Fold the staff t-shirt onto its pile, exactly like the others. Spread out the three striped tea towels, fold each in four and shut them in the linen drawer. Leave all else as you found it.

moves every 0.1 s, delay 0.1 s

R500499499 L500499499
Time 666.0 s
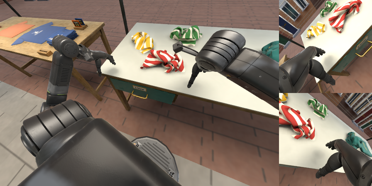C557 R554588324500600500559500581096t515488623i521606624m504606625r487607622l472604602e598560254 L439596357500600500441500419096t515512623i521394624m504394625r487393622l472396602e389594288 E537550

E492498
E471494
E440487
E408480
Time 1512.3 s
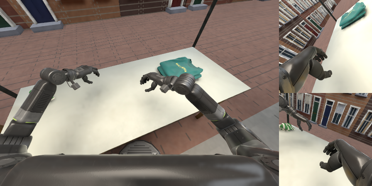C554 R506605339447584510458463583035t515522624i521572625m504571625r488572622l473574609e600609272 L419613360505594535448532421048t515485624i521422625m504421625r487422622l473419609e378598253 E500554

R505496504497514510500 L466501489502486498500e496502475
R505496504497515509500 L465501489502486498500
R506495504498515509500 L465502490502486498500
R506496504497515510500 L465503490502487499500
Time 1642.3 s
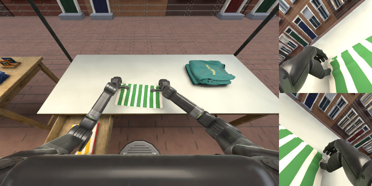C554 R543655377501594534504466594035t515521625i521570625m504571625r488571622l473573610e592611277 L456655383500594534501534406032t515477624i521430625m504430625r487429621l473427609e425623271 E500554

hold
hold
R502492499499499500500e506493503 L496492498
R504485498498498500500e512489504 L493485496499500500500
R506479496498497500500 L491479495498500500500
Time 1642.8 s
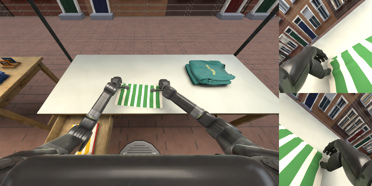C554 R543653377501594533503467594033t515523625i521570625m504571625r488571622l473573610e594609278 L455653383500594534501534406032t515477624i521430625m504430625r487429621l473427609e424622271 E500554

R505479492497496500500 L492478493497501500500
R503479491498494500500 L495479492498504500500
R501482490499492500500 L498482491499507500500
R500485487499491500500 L499484490499508500500
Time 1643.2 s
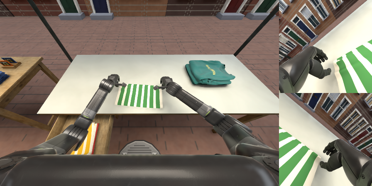C554 R545646375499595531498469595033t515523625i521570625m504571625r488571622l473573610e599605278 L453646381500595531498531405032t515477624i521430625m504430625r487429621l473427609e420621272 E500554

R500485485499491500500 L500484490499509500500
R499486482499490500500 L500485488499510500500
R498486479499490500500 L500485487499510500500
R497487476499491500500 L501487486499509500500
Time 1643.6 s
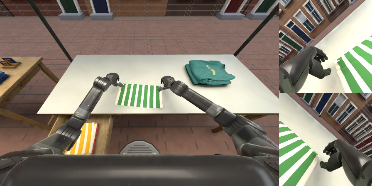C554 R545640368495596529484471594033t515523625i521570625m504571625r488571622l473573610e608599274 L453639376504596529484530406032t515477624i521430625m504430625r487429621l473427609e410617271 E500554

R496489474499491500500 L502487485499509500500
R495491472499490500500 L502489484499509500500
R494492470499490500500e517486489 L503490484499510500500
R493493468499490500500e516486488 L504493483499510500500
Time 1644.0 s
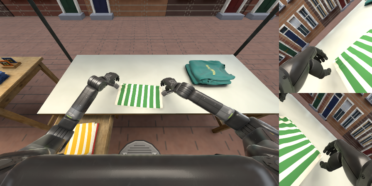C554 R543636359492596527473471592033t515523625i521570625m504571625r488571622l473573610e614596271 L454635371507596528474529408032t515477624i521430625m504430625r487429621l473427609e405615270 E500554

R491494467499491500500e513489488 L505495482499509500500
R492497471499493500500 L505497484499507499500
R493498478500495500500 L503498488499505499500
R496499489500497500500 L501498494500503500500
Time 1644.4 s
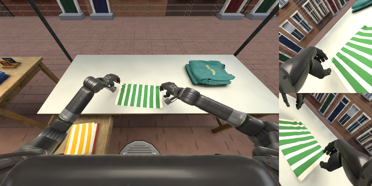C554 R540634345489596525461472588033t515523625i521570625m504571625r488571622l473573610e620591265 L456633363511596525462527412032t515477624i521430625m504430625r487429621l473427609e399613267 E500554

hold
R500499500
hold
hold
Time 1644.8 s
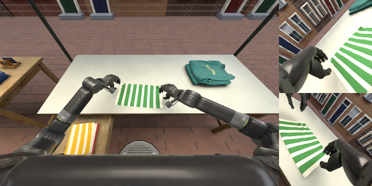C554 R539634343488596525459472587033t515523625i521570625m504571625r488571622l473573610e620591265 L456633362511596525460527413032t515477624i521430625m504430625r487429621l473427609e399613266 E500554

R500502508499503500500 L501502505499498500500
R500505517498507499500 L502506510498495500500
R500508526497511499500 L504509515497493501500
R500510531497513499500 L504511519497491501500
